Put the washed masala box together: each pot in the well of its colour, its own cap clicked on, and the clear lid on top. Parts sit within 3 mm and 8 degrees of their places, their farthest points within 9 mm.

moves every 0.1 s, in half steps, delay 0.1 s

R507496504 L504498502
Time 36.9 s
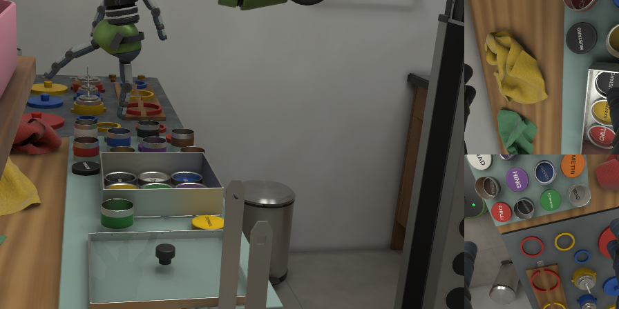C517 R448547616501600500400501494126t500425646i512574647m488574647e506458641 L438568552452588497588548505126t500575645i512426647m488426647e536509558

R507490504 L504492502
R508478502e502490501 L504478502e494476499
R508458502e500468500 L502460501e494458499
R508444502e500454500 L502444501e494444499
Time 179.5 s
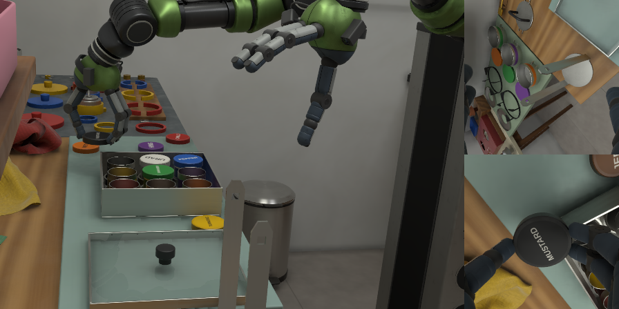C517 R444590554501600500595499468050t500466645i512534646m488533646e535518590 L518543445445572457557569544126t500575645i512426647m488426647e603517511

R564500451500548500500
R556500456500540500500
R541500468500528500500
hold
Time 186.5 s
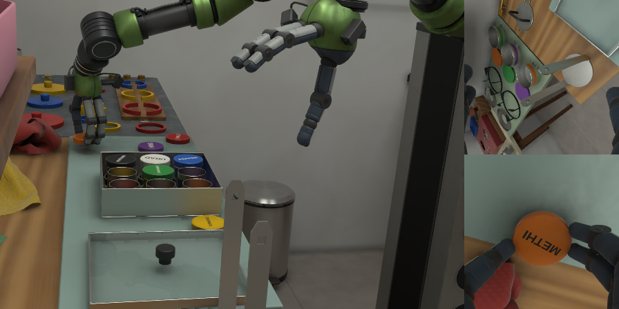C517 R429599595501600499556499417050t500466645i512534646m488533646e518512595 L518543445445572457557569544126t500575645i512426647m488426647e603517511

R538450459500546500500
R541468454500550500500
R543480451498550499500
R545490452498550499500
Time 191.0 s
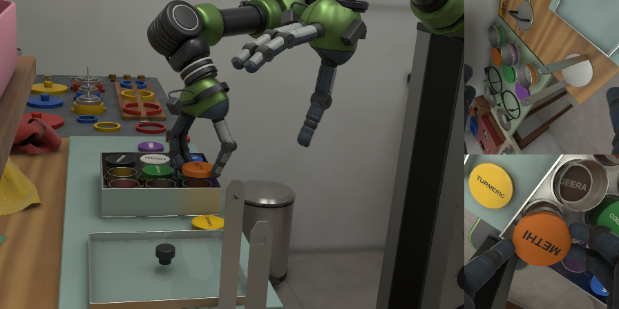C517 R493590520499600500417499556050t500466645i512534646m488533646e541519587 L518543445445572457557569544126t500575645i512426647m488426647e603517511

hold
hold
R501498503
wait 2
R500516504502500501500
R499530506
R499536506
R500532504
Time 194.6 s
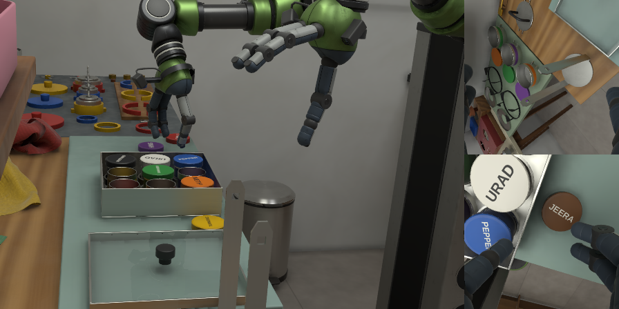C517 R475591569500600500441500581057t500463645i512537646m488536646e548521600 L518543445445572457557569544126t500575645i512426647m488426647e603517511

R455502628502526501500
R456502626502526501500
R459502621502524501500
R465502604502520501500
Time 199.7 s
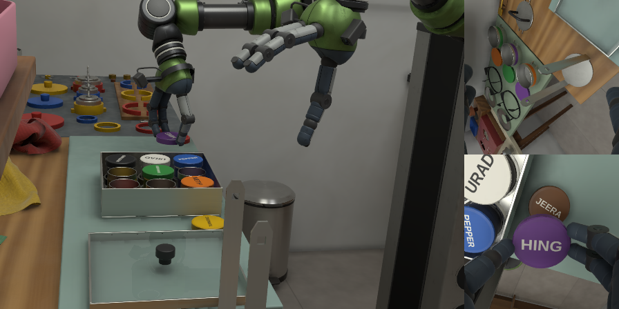C517 R477591566499600502435498576050t500465645i512532646m488533646e549521600 L518543445446572457557569544126t500575645i512426647m488426647e603517511

R558494365498468499500
R553494379498472499500
R544494399498478499500
R530496430
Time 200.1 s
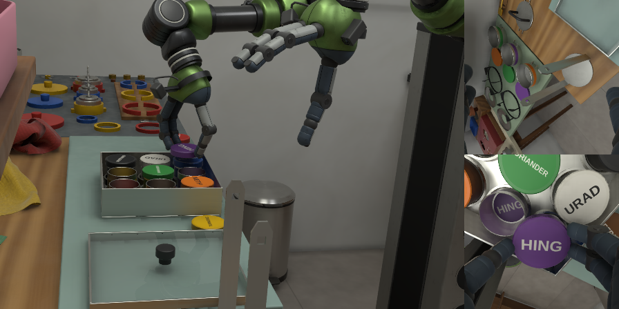C517 R486590545499600502423498564050t500465645i512532646m488533646e548521596 L518543445445572457557569544126t500575645i512426647m488426647e603517511

R519498462
R509498484
hold
hold
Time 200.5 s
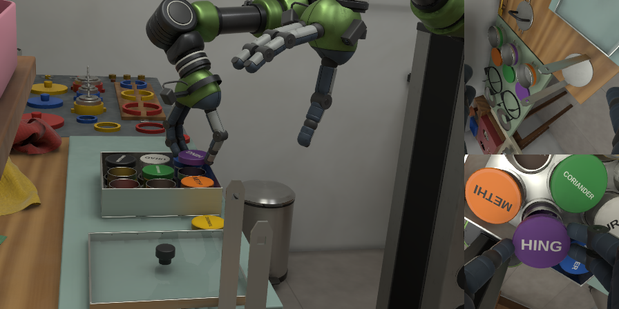C517 R490590535499600501420498559050t500465645i512532646m488533646e546520594 L518543445445572457557569544126t500575645i512426647m488426647e603517511

hold
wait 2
R501500503
R501500503499498502500
hold
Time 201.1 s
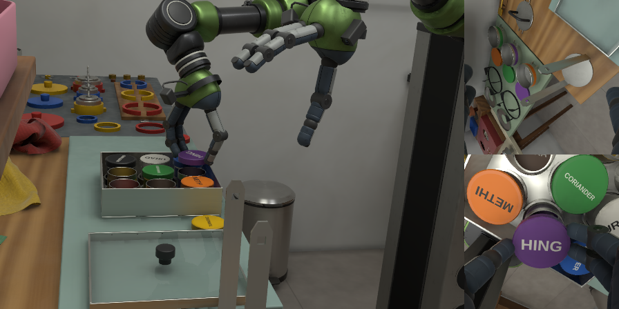C517 R490590535499600501419499559050t500465645i512532646m488533646e546520594 L518543445445572457557569544126t500575645i512426647m488426647e603517511

hold
R502498501500500500500
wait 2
R499514502
R499530502501500498500
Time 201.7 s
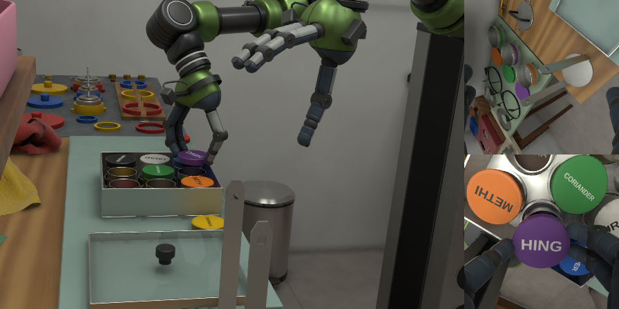C517 R489590535499600501419498559050t500465645i512532646m488533646e546520594 L518543445445572457557569544126t500575645i512426647m488426647e603517511

R499538502
R499534502
R501522503
hold
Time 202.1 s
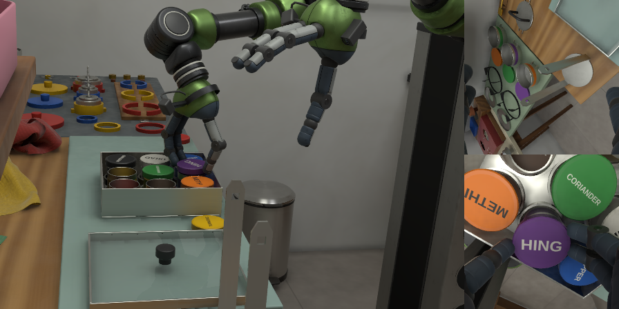C517 R489596535500600501419499559050t500465645i512532646m488533646e544520593 L518543445445572457557569544126t500575645i512426647m488426647e603517511

hold
hold
hold
Rt500507499i500494499m500494499
Rt500499500i500499500m500499500
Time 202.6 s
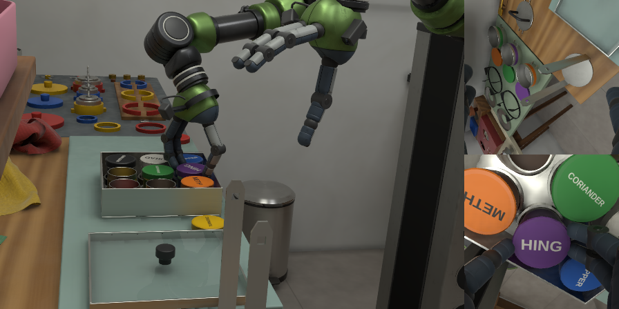C517 R489596536499600501419499559050t500465645i512532646m488533646e544520593 L518543445445572457557569544126t500575645i512426647m488426647e603517511

Rt500499500i500501500m500501500
Rt500498500i500503500m500503500
hold
hold
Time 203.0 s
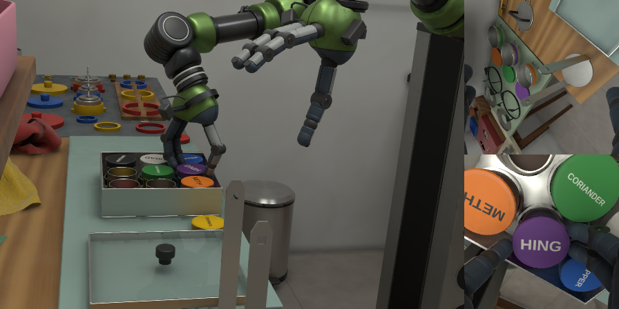C517 R489596536499600501419499559055t500462645i512534646m488535646e544520593 L518543445445572457557569544126t500575645i512426647m488426647e603517511

hold
Rm500501500
R499496502
R499488502m500501500
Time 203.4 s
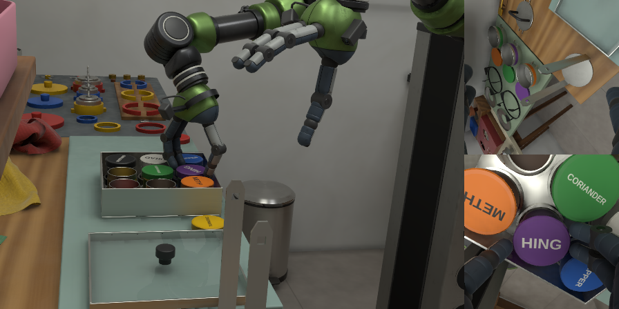C517 R489596536499600501419499559056t500462645i512535646m488535646e544520593 L518543445445572457557569544126t500575645i512426647m488426647e603517511

R501474503
R502460501
R501460514500504500500i500501500m500501500
R497472539500512500500i500502500
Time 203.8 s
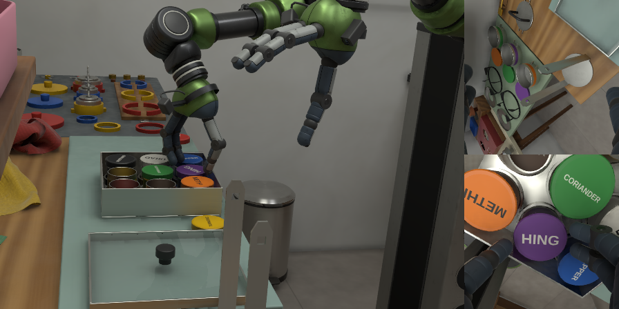C517 R489592536499600501419499559056t500462645i512535646m488536646e545520594 L518543445445572457557569544126t500575645i512426647m488426647e603517511

R492488573500524500500
R488498605500536500500
R485502627500544500500
R483502634499548502500
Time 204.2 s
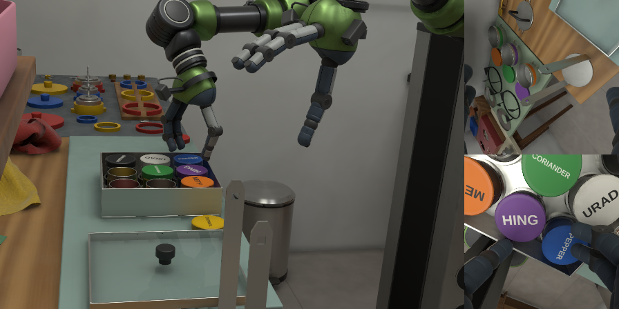C517 R487590548500600501428499570057t500462645i512537646m488536646e552521599 L518543445445572457557569544126t500575645i512426647m488426647e603517511

R483502634499550502500
R483502630501552503500
R482502627502552501500
R482502627502552501500
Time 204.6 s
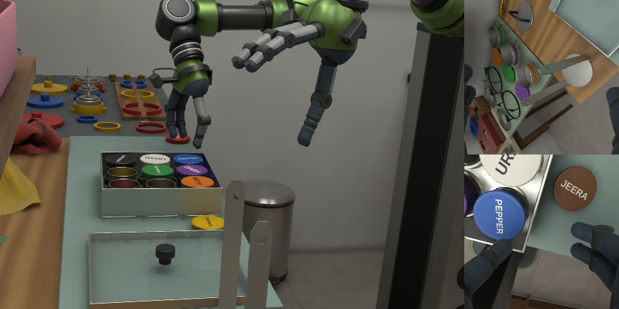C517 R485590567500600500447500585057t500462645i512537646m488536646e558521602 L518543445445572457557569544126t500575645i512426647m488426647e603517511

R482502627502552501500
R484504628502552501500
R484502628502552501500
R483502630503552499500
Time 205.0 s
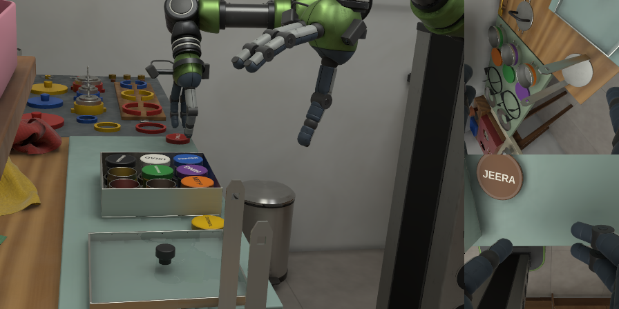C517 R481591590500600500478500597057t500462645i512537646m488536646e563521602 L518543445445572457557569544126t500575645i512426647m488426647e603517511

R481502634503552499500
R480504640503550499500
R480504631502546501500
R484502612502538501500
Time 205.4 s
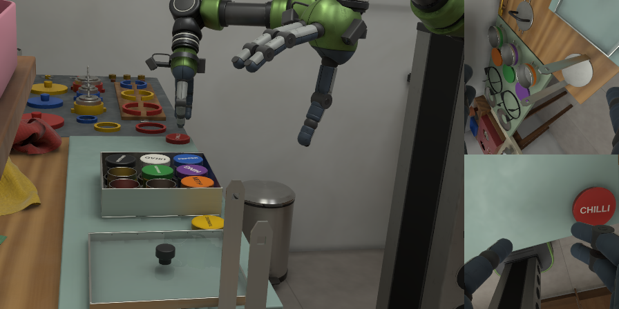C517 R479591611500600500506500600057t500462645i512537646m488536646e559521601 L518543445445572457557569544126t500575645i512426647m488426647e603517511

R491502579502526501500
R496500545
hold
hold
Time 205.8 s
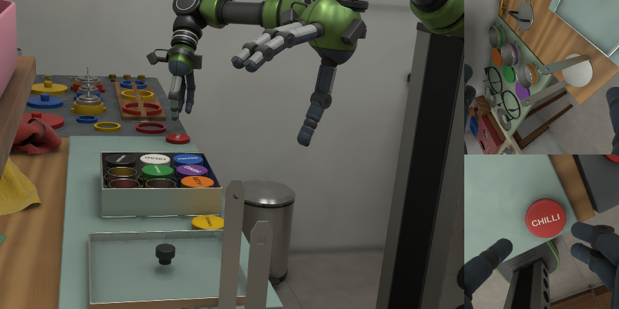C517 R477592624500600500520500598057t500462645i512537646m488536646e557521603 L518543445445572457557569544126t500575645i512426647m488426647e603517511

hold
hold
R500520500503502499500t500497500i500503500m500504500
R498542499
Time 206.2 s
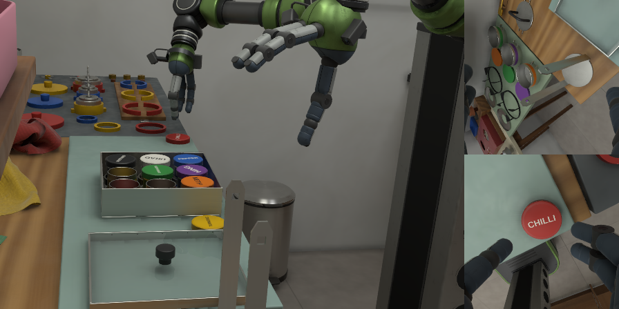C517 R477592624500600501521499598057t500462645i512537646m488537646e557521603 L518543445445572457557569544126t500575645i512426647m488426647e603517511

R498564499m500503500
R500574500
R503568499
R503554499
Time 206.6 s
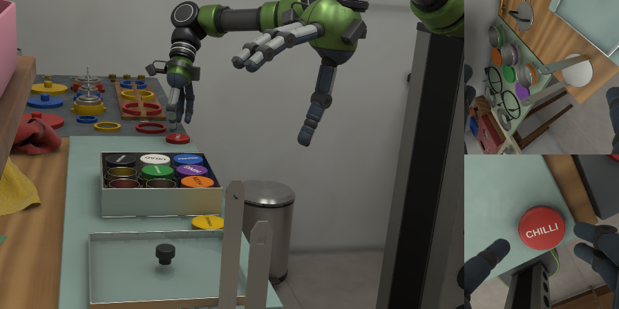C517 R476600624501600502522498598063t500460645i512539646m488540646e555521604 L518543445445572457557569544126t500575645i512426647m488426647e603517511

R503532499
hold
hold
Rt500499501
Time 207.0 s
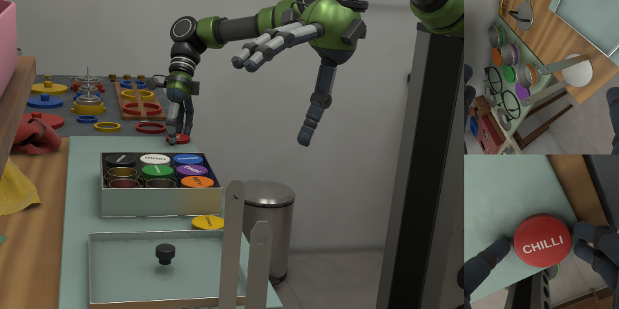C517 R477607624500600502522498598063t500460645i512539646m488540646e553521605 L518543445445572457557569544126t500575645i512426647m488426647e603517511

hold
hold
Rt500505500i500495500m500495500
hold
Rt500505500i500495500m500495500
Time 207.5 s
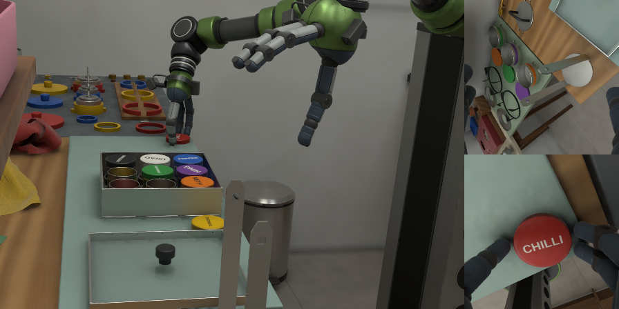C517 R477607624500600501522499598060t500460645i512537646m488538646e553521605 L518543445445572457557569544126t500575645i512426647m488426647e603517511

R502502501t500505500i500495500m500495500
Rt500505500i500495500m500495500
Ri500495500m500495500
Rt500503500i500499500m500499500
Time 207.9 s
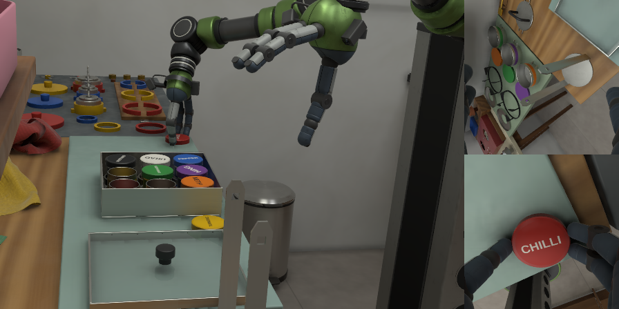C517 R476607624500600501522499598053t500463645i512532647m488533647e553521605 L518543445445572457557569544126t500575645i512426647m488426647e603517511

Rt500509499i500496499m500495499
Rt500514497i500492498m500491498
Rt500516497i500490498m500490498
R498498492501502498500i500489498m500489498
R486488476501506498500
R468474455500512500500
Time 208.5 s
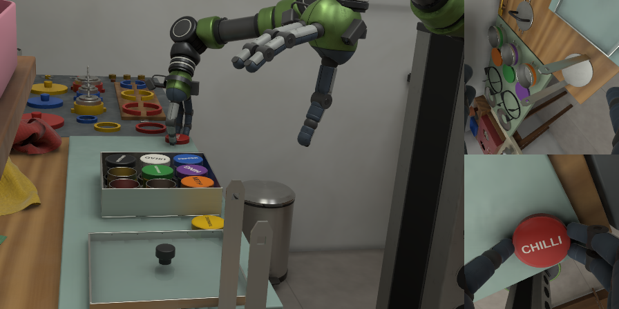C517 R476607623501600501522498598050t500465645i512532646m488532646e553521605 L518543445445572457557569544126t500575645i512426647m488426647e603517511

R452460435500518500500
R441452417500522500500
R434446409500526500500
R431444405499528502500
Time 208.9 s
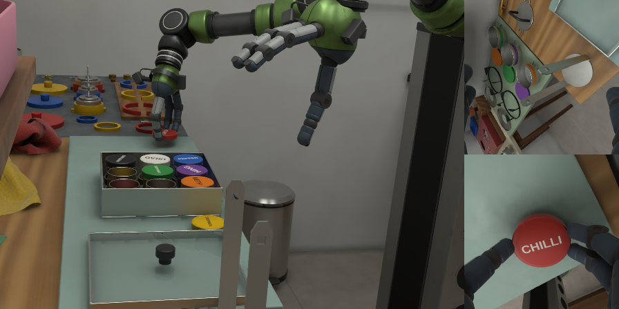C517 R468601613501600502532498595050t500465645i512532646m488532646e552521604 L518543445445572457557569544126t500575645i512426647m488426647e603517511

R431444405499528502500
R433444406499528502500
R433444406499526502500
R440450414497524501500
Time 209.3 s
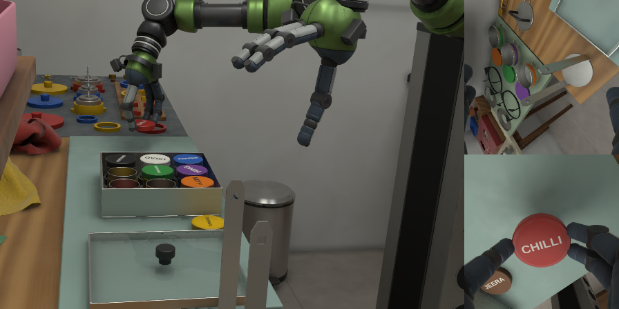C517 R455591596502600502548497588050t500465645i512532646m488532646e547521603 L518543445445572457557569544126t500575645i512426647m488426647e603517511

R450458429497518501500
R466470449497514501500
R481482472
hold
